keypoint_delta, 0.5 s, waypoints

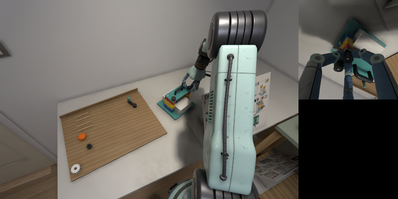R 237 588 625, -13 99 3, -72 -7 -69, 20, tips 0 -18 146, 16 8 146, -16 9 146. Base. Head -39 48. Camera 722, 0 74 67, 100 0 0

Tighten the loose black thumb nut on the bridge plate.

R499501500496500464506499537t500508497i490495495m509494495 B500500500 E501500
